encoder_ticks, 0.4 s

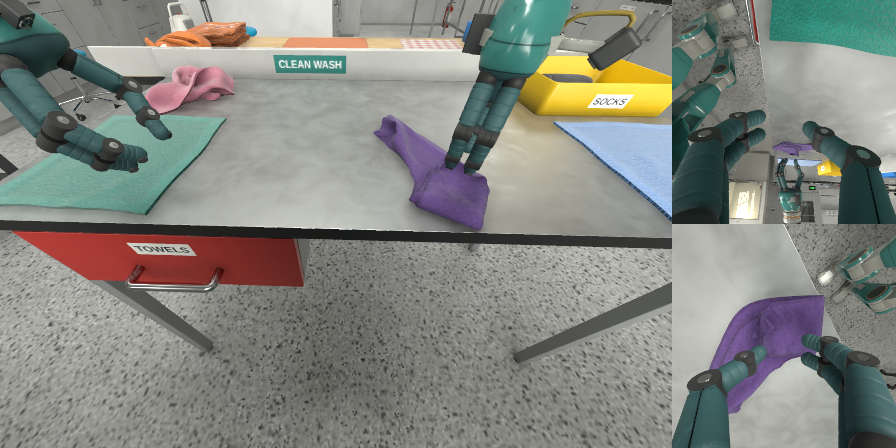R joints 102 65 -111 107 100 -57 -82, 428 -231 873, -3 3 -100, -75 66 4, 38, tips 0 -28 145, 12 27 146, -12 27 147. L joints 78 65 -80 89 125 -60 -165, 469 162 902, -12 -57 -82, 98 -21 0, 41, tips 0 29 146, 12 -28 147, -12 -28 147. Torso joints 483. Base. Head -10 48. Camera 186 -14 1036, 66 -12 -74, -17 -98 0
3203,2786,787,3266,3180,1399,1112,38,0,-28,145,12,27,146,-12,27,147,2930,2783,1142,3064,3471,1365,167,41,0,29,146,12,-28,147,-12,-28,147,483,0,0,2048,1935,2594

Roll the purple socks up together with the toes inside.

3237,2764,755,3342,3101,1414,1251,38,0,-28,145,12,27,146,-12,27,147,2930,2783,1142,3063,3471,1365,167,41,0,29,146,12,-28,147,-12,-29,146,483,0,0,2048,1935,2594
